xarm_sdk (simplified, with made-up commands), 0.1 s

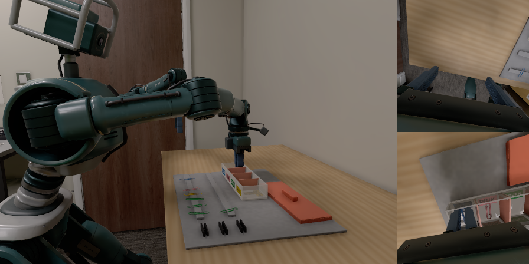R 526 42 27, 1 -1 -100, -1 -100 1, 10. L 344 282 146, 0 0 -100, 0 -100 0, 110. Base. Camera 258 -800 305, 15 98 -16, 99 -16 -2
right.set_servo_cartesian([526.0, 41.9, 27.1, 179.4, -0.5, -0.5])
right.set_gripper_position(80)
left.set_servo_cartesian([343.9, 281.9, 146.3, 180.0, 0.0, 0.0])
left.set_gripper_position(850)
base.move(0.0, 0.0, 0.0)

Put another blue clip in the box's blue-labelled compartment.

right.set_gripper_position(196)
left.set_servo_cartesian([343.9, 281.9, 146.0, 180.0, 0.0, 0.0])
base.move(-0.2, -0.1, 0.0)
